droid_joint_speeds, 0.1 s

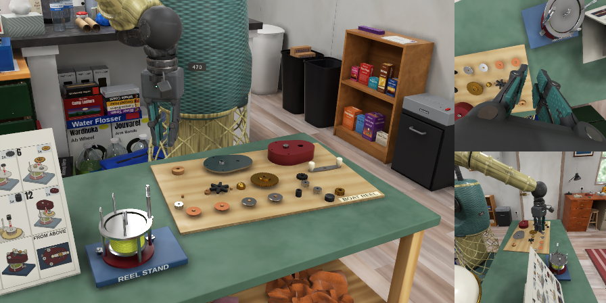R joints 132 15 39 90 -44 -62 52, 803 -54 228, 1 0 -100, -15 -99 0, 20. Torso joints 550. Camera 1755 49 631, -91 3 -42, 3 100 2

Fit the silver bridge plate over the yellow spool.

[0.13, -0.03, 0.07, 0.50, -0.11, 0.20, 0.12, 0.79, -0.006]
